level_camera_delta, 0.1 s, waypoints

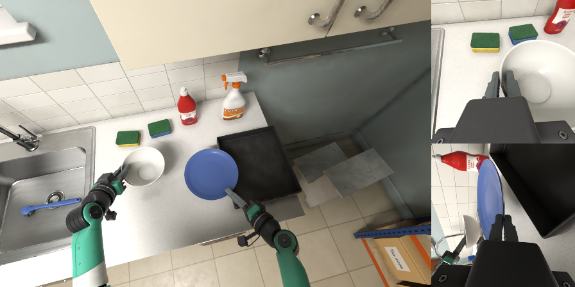R 47 723 174, -59 43 68, 28 90 -33, 3. L -323 689 254, 0 64 77, 99 -11 10, 11. Base. Head 0 63. Camera 1724, 0 89 45, 100 0 0

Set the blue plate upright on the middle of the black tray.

R502499500501499501497 L501500501501498498489 B505470513 E501500
